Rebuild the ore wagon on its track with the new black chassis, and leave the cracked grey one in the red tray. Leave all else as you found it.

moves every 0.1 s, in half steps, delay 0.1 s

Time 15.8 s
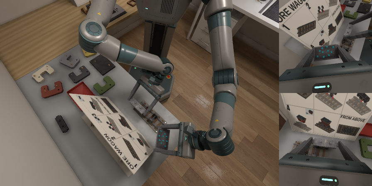C564 R498684322453574451429500570113e455601365 L524669277435575513520500598091e605641342

R381486558500496500500e381474535
R379488560e383476543
R380490562500496500500e386476548
R384492563e390480553
R386496564500496502500e389486559
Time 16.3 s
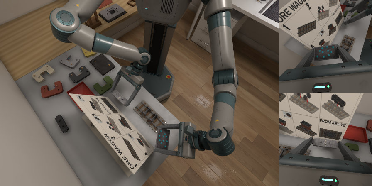C564 R470682335455574450426501567113e425595375 L524669277435575513520500598091e605642342

R386494564500496502500e393482565
R385496567e391480574
R384498569500496500500e393480583
R386498569
R387498566500496500500e390498609
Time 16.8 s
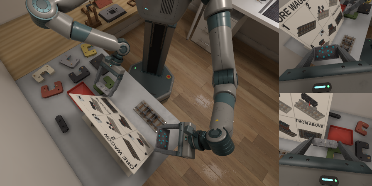C564 R446682349456573448424501565113e402591391 L524669277435575513520500598091e605641342

R389500559e391512621
R394504546500496502500e396526632 Le493500496
R402512511e417528618 Le493498498
R411522473500496502500e444522587
R427534449e471514547
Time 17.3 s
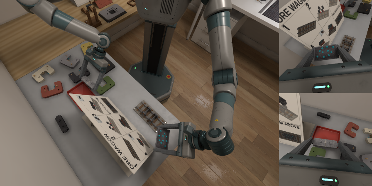C564 R424684354457574447422500563113e382595415 L524669277435575513520500598091e605642342

R444542442e491512515
R466544455498498500500e501516498
R480536472
R491524490
hold
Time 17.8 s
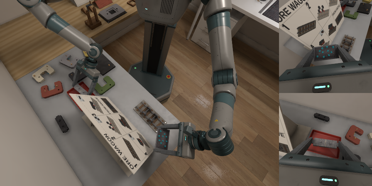C564 R416692346458573447422500562113e381598417 L524669277435575513520500598091e605642342

R500500500
hold
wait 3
R504496501
hold
hold
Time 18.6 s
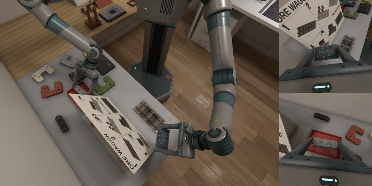C564 R416693345458573447421500562113e381598417 L524669277435575513520500598091e605642342

hold
hold
R497512497
R494526491
R493536487
R493538489
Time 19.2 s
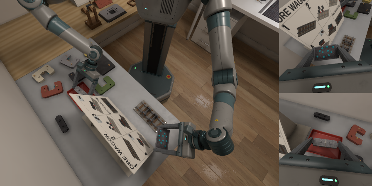C564 R415696344458573447422500562113e382600416 L524669277435575513520500598091e605642342

R496534493e509518487
R498528499
R500518502
R500508502502500500514
R502500501502500500509
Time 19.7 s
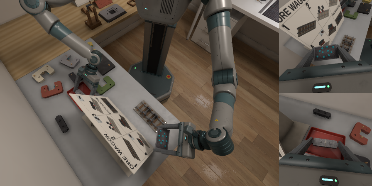C564 R414702343458573447422500562113e383603415 L524669277435575513520500598091e605641342

hold
hold
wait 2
R500478502
R499456502500500500506
R492432502e480472528
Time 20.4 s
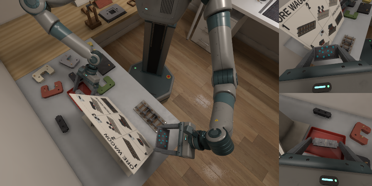C564 R415701343458574447421500562122e383602415 L524669277435575513520500598091e605641342

R480424501501502498500e475468539
R448434499507506494500
R414450493512508489500
R392468480515510486500
R386480465516510483500e486460533 Le493498498
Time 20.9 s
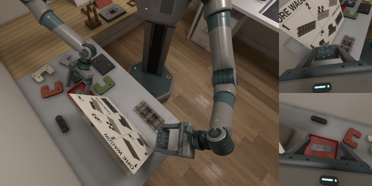C564 R405688342459578452423500564128e376594426 L524669277435575513520500598091e605642342

R390488448516512483500e500464500
R396490434516512483500
R417496426516512483500
R443498422516510483500
R481502416516510483500
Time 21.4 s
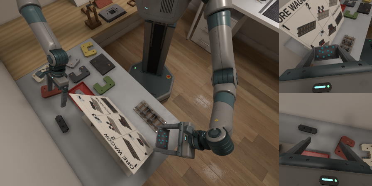C564 R383687330466588466429500571128e378588422 L524669277435575513520500598091e605641342

R513504412516510483500
R548508405514512484500
R571512405514512484500
R573520415513510486500
R561528431510508489500
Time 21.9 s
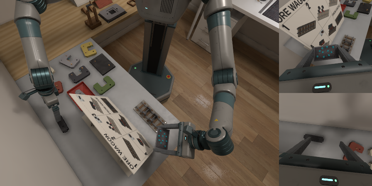C564 R386688312475594478435500576128e389591405 L524669277435575513520500598091e605641342

R537538458
R515538480
R503528495
R498514500
hold
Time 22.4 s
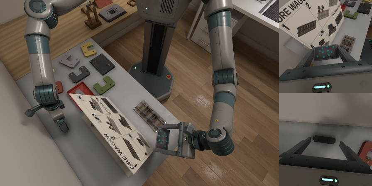C564 R394696302479596484437500578128e400598393 L524669277435575513520500598091e605641342

R500498502500500500500
hold
hold
R504498501
R506504499
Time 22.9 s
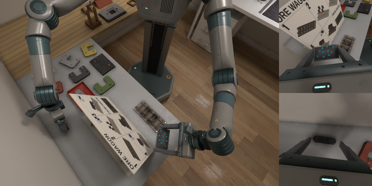C564 R394696302479596483437500578128e400599393 L524669277435575513520500598091e605641342

R505520497
R501536496
R497542497
R495536497
R496520499
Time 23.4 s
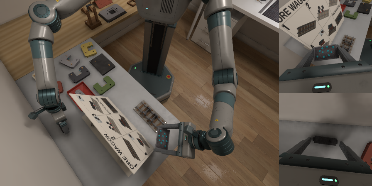C564 R394702301479596484437500578128e403604391 L524669277435575513520500598091e605641342

R499508502
hold
hold
R500498502500500500482
hold
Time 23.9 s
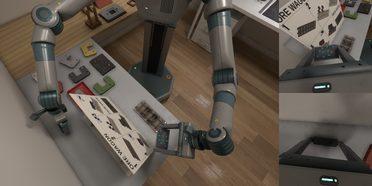C564 R394704301479596483437500578128e403605391 L524669277435575513520500598091e605641342

hold
hold
R503490503
R503478503500500500495
R500460502
R499444502
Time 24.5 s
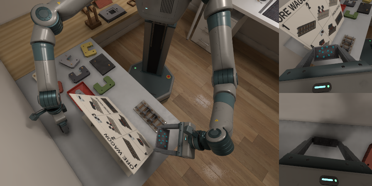C564 R394702301479596483437500578113e403603391 L524669277435575513520500598091e605641342

R501440504
R501444504
R501458504
R500476502
R500488502
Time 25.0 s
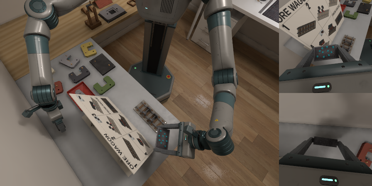C564 R394692301479596483437500578113e400597392 L524669277435575513520500598091e605641342

hold
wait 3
R501498504
R501498506
hold
hold
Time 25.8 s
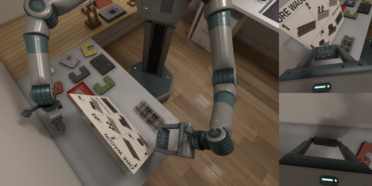C564 R394692301479596484437500578113e400597393 L524669277435575513520500598091e605641342

R500496502
hold
hold
R497494521
R493490543
R484484574498498500500
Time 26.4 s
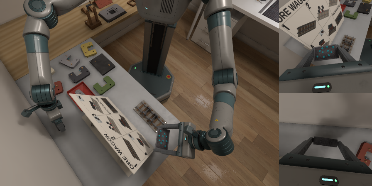C564 R394692301479596484437500578113e400597393 L524669277435575513520500598091e605641342

R479482596
R478478615e428468589
R483480626e433470594
R499480624501498498500e441472592
R516482620
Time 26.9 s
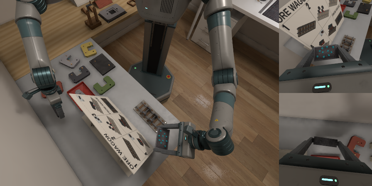C564 R389688323479596482437501577113e382589414 L524669277435575513520500598091e605641342

R540484607502498500500
R559486601
R582490593
R595492587502498500500e492494518
R606494584e499498504
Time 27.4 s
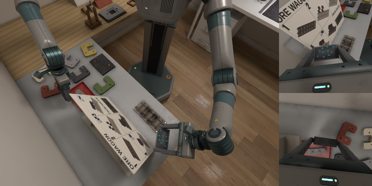C564 R400686345479596482436501577113e376587427 L524669277435575513520500598091e605641342

R612494583e501498496
R614494582e506500484
R615494576502498500500
R612496566
R611496554
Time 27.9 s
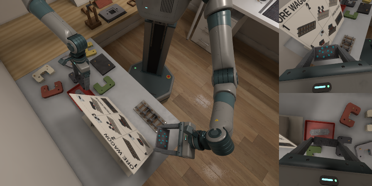C564 R422685362479596482435500576113e377587424 L524669277435575513520500598091e605641342

R610496544e534506431
R610496534500498500500e544508421
R613496521e553510410
R616496509e567514400
R615498497502498500500e575514398
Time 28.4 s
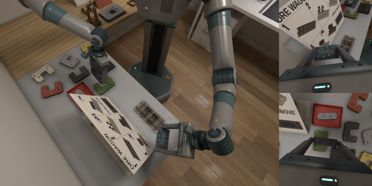C564 R446684369479596481434500575113e387590407 L524669277435575513520500598091e605641342

R612498488e581512399
R611500474e587510403
R610500463500498498500e593510410
R611500451
R611500442500496498500
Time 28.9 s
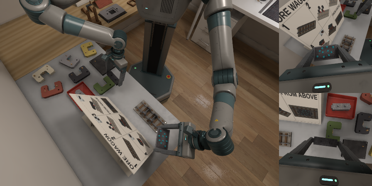C564 R467684365480596482433500575113e402591391 L524669277435575513520500598091e605641342

R611500434
R610500430e607512433
R613500425e612508436
R615502425498498499500e615508441 Le493498498
R615502425
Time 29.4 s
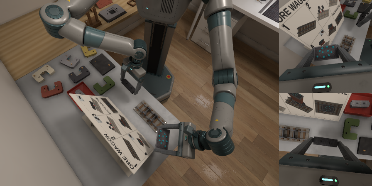C564 R493685350480596482432499574113e429594373 L524669277435575513520500598091e605642342

R613498425
R609502426498498499500
R607500427
R602500430
R594500439498498499500
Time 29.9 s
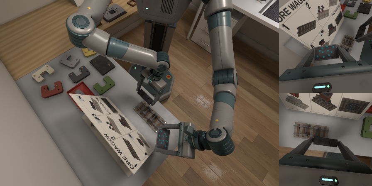C564 R517686334480596482432499573113e453597365 L524669277435575513520500598091e605641342

R572500452
R549498467
R524498481
R508498492498498500500
hold
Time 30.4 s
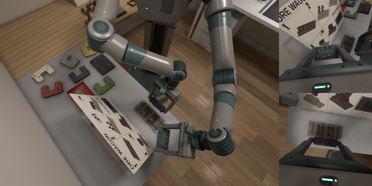C564 R530686325481596481431500572113e465599363 L525669277435575513520500598091e605641342

hold
hold
hold
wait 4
R485500491e492498502
R472500478e484498502
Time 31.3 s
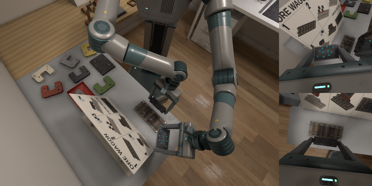C564 R530686324481596481430500572113e465599363 L525669277435575513520500598091e605641342

R456502466500502500500e480498501
R453506461
R455506462
R465506470
R477512483
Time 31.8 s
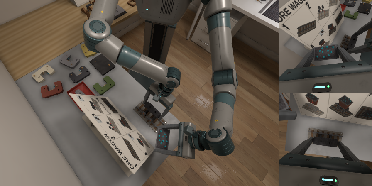C564 R522688317480596482431500572113e461599364 L524669277435575513520500598091e605642342

R488518493
R493522498
R498524500
R499526502
R499528504
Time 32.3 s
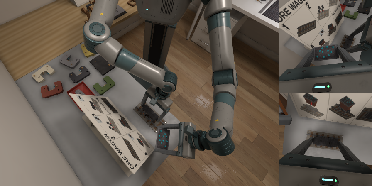C564 R520692315480596481431500572113e460601364 L525669277435575513520500598091e605642342

R499526502
R499524502
hold
hold
R499500502
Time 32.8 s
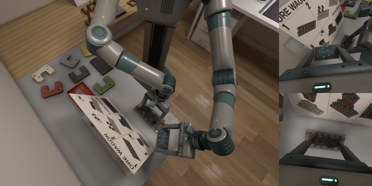C564 R520697315480596481431500572113e461605364 L524669277435575513520500598091e605642342

hold
hold
hold
R499498502500500500515
hold
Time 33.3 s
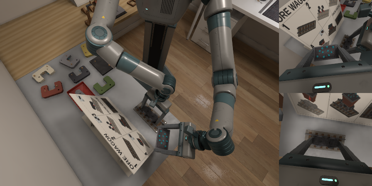C564 R520698315480596481431500572113e461605364 L524669277435575513520500598091e605642342

hold
R499498504
R501488504
R504472507
R501450512
R497434519500498500500
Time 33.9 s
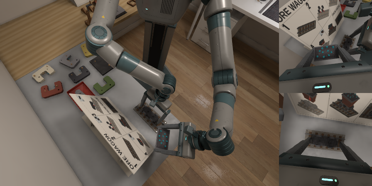C564 R520695316480596481431500572128e460603364 L524669277435575513520500598091e605642342

R476434535498496500500
R447448553499492502500
R421466570497490503500 L498498509500496500500
R404476578497488503500 L499502521500490500500
R398480584497486503500 L503506534500482500500
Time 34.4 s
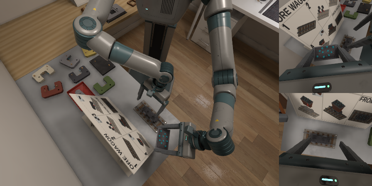C564 R511685325480596479428501569128e445595367 L524669277435575513519500598091e606643343

R398480584499486504500 L504510548500474500500
R398480584499486504500 L508514562500466500500
R400480584499488504500e395472550 L506518573500462502500
R403482579499488502500e402468552 L508520579500458502500
R408484575499488502500 L506520581500458502500e550566574
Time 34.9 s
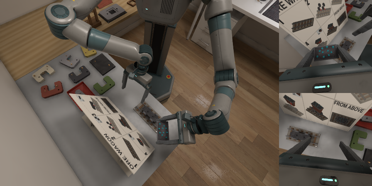C564 R490680341481595474421501561128e422589376 L526672288434575497496500600091e619657355

R423484563499490502500 L508518580500456500500e542560574
R441492550 L509522582500456500500
R462492530500496502500 L510520580500456500500
R479496516 L513520581500456502500
L511520582500458502500
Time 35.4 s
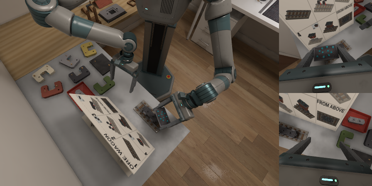C564 R477678352482594472418501557128e411587384 L527677303437575478467501594091e626667368

L513520581500458502500
L512518578502460500500
L510516572502462500500
L509514560500468500500
R500498502 L506510546500474500500
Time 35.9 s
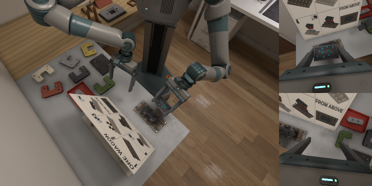C564 R476678352481594472417500556128e410587384 L530681320446574460440500580091e628677382

L506506530500484500500
hold
hold
hold
hold
hold
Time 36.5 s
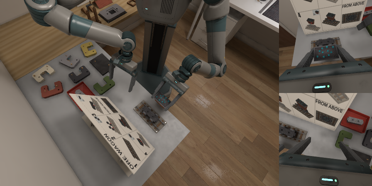C564 R476678352481594472417500556128e410587384 L531683326451574454431500573091e626681388

L487500491
L471500476
L451502455
L442502443e430500460
L442504443e433498464
L451506453
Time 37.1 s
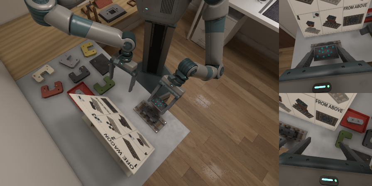C564 R476678352481594472417500556128e410587384 L523684318451575454431500573091e616681382

L462508464
L471510474
L484508486
hold
hold
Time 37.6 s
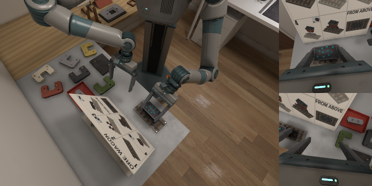C564 R476678352481594472417500556128e410586384 L516686311451574454431500573091e610681379

hold
L499504502
L500512502
L500518502
L500518502
hold
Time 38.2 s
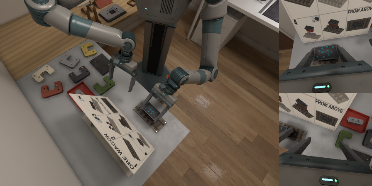C564 R476678352481594472417500556128e410586384 L516688311451574454431500573091e611682381

hold
hold
hold
L500500502500498500537
hold
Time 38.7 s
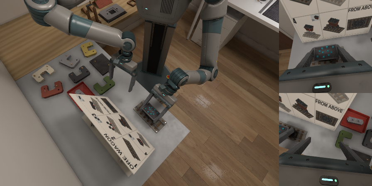C564 R476678352481594472417500556128e410586384 L516689311451574454431500573092e611682381

hold
hold
L503496503
L514486513
L527474526
L543456540
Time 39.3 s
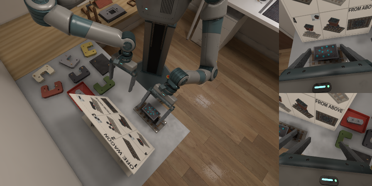C564 R476678352481594472417500556128e410586384 L517688312452574454431500572128e612682382

L559442551
L573430549
L583422543
L586420529
L583422518
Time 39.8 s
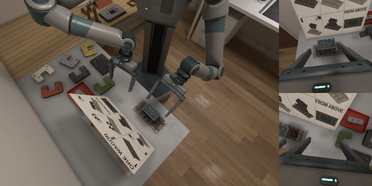C564 R476678352481594472417500556128e410586384 L529677320452574453430500572128e621679382

L569434511
L551450507
L528470505
hold
hold
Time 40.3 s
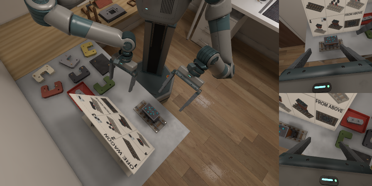C564 R476678352481594472417500556128e410586384 L543664323451574454431500572128e632672379

hold
L500498502
hold
hold
hold
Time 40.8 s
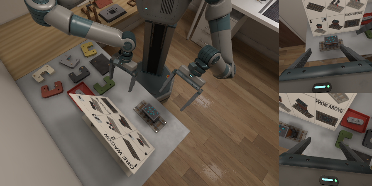C564 R476678352481594472417500556128e410586384 L543664322452574454431500572128e632672378

hold
hold
hold
hold
hold
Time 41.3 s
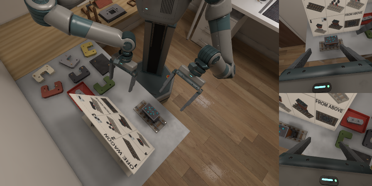C564 R476678352481594472417500556128e410586384 L543664323452574454431500572128e632672378

done
